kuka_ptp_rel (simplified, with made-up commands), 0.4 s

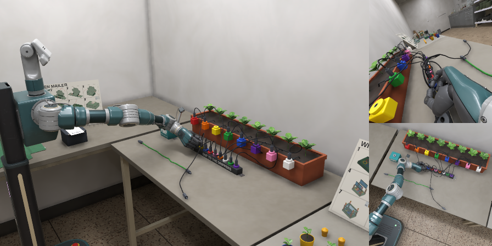R joints 83 11 -121 38 -135 84 6, 766 -293 59, 75 -43 -50, -50 -86 0, 0, tips 20 39 104, 20 56 104, 6 44 71, -10 40 63, -21 39 56. Torso joints 626. Base. Camera -271 -1714 836, 51 78 -35, 83 -56 -4

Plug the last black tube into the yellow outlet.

PTP_REL {A1 2.72, A2 2.31, A3 0.05, A4 5.31, A5 0.10, A6 2.27, A7 0.60}
GRIP(0.3)
SET_thumb({thumb_x -0.5, thumb_y -0.9, thumb_z 1.3})
SET_index({index_x -0.5, index_y 1.0, index_z 0.5})
SET_middle({middle_x 0.1, middle_y 0.1, middle_z -3.7})
SET_ring({ring_x 0.1, ring_y -0.1, ring_z -2.5})
SET_little({little_x 0.1, little_y 0.5, little_z -2.6})
SET_base({forward 0.0, left 0.1, turn_left 0.07})
